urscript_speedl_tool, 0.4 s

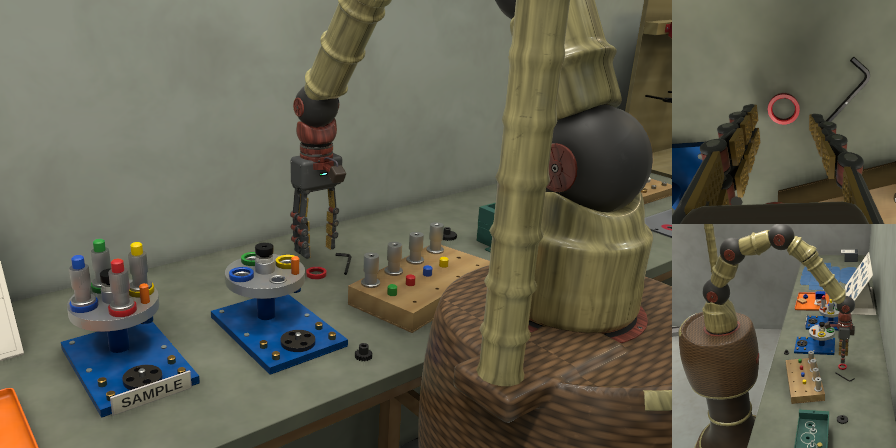R -32 545 1259, 0 100 -1, 84 0 54, 53. Base. Camera 618, 0 37 93, 100 -1 0

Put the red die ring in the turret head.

speedl(in_tool([0.000, 0.001, 0.056, 0.00, 0.00, 0.00]), a=5)
rq_move(153)
set_base([0.000, 0.000, 0.000])
